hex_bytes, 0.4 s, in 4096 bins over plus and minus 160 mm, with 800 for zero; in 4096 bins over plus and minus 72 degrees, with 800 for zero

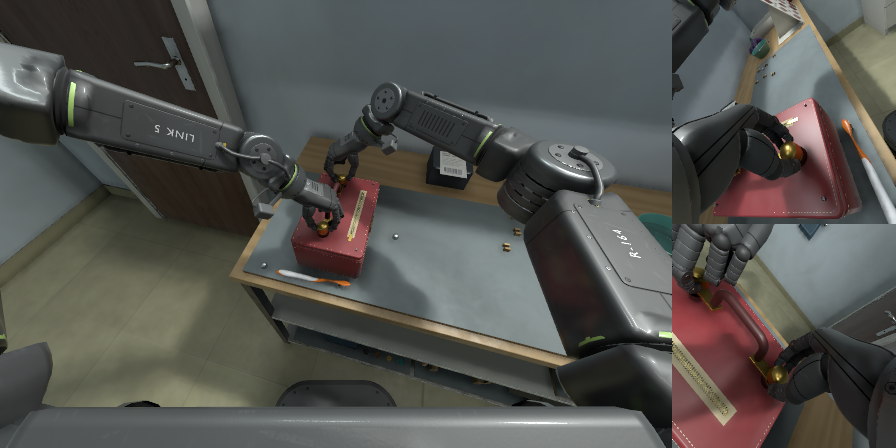R 15 406 466, 0 100 0, -100 0 2, 20, tips 12 22 105, 20 55 106, 5 55 105, -8 34 55, -18 33 50. L -28 407 312, 0 100 0, -99 0 -11, 20, tips 13 -23 105, 20 -56 106, 5 -55 105, -8 -34 56, -18 -33 50. Base. Head 0 52. Camera 1308, 0 79 61, 100 0 0

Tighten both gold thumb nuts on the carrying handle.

7F87F581280B802BCDFE783898973E7E07537AD7F37547A98007FD7CE80B8007E58077FF8097FD7FBBCDFD88296A275D7EA8A47B77F38967B38008007D580B8007E5800800800800800
